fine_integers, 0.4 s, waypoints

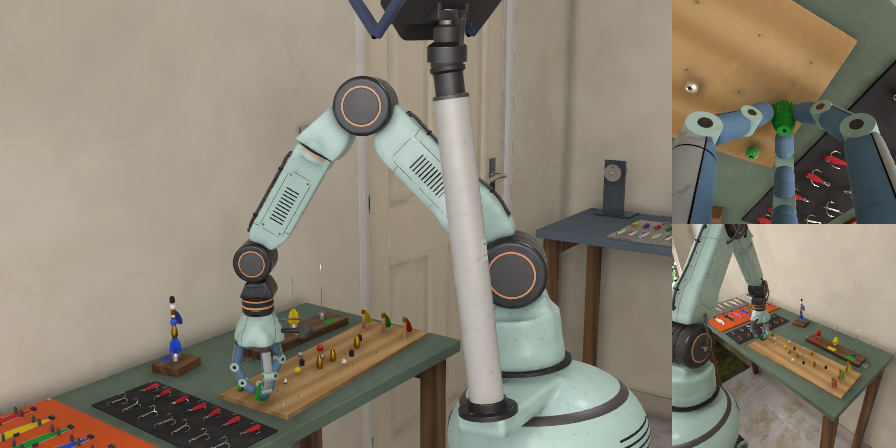R 384 207 37, 0 0 -100, 0 100 0, 22, tips 0 -19 146, 16 9 147, -16 10 146. Base. Camera -676 1250 679, 62 -75 -22, -77 -63 -2
38406,20654,3746,-19,-31380,-34,2166,0,-1914,14634,1564,921,14695,-1645,992,14643,0,0,0

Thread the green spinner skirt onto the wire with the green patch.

38403,20658,3764,-18,-31381,-37,53,0,-1581,14648,1106,659,14599,-1353,736,14570,-5,1,0
